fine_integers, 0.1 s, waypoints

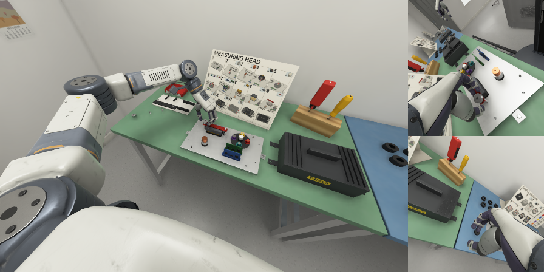R 395 -455 188, 0 0 -100, 98 -21 0, 28, tips 15 26 125, 24 68 125, 7 68 125, -10 40 66, -21 40 59. L 561 211 72, 0 1 -100, 19 98 1, 32, tips 15 -23 124, 24 -71 125, 6 -70 125, -10 -41 60, -22 -40 54. Base. Head 23 49. Camera 122 31 508, 60 25 -76, 39 -92 0
39525,-45510,18846,-24372,-19781,-32,2751,1546,2575,12484,2378,6825,12522,662,6827,12529,-955,4032,6616,-2113,3953,5950,56102,21107,7249,-2941,-31215,-202,3241,1490,-2299,12438,2381,-7088,12536,594,-6992,12495,-1027,-4133,6025,-2176,-4004,5430,0,0,0,4007,8562

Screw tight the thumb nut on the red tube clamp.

39484,-45592,18740,-24369,-19771,-24,2742,1507,2554,12482,2376,6830,12520,666,6825,12526,-957,4037,6618,-2095,3952,5961,56112,21079,7272,6586,-30757,-7,3315,1485,-2357,12437,2380,-7049,12536,619,-7051,12495,-1027,-3933,6425,-2076,-3904,5830,-2,43,-1,3977,8562
